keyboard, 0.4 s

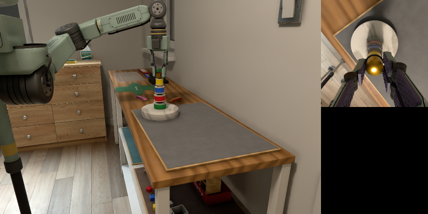R -8 171 1000, 0 100 0, 96 0 -28, 29. Base. Camera 369, -1 31 95, 100 2 0

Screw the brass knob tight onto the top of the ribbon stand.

> e48 x4
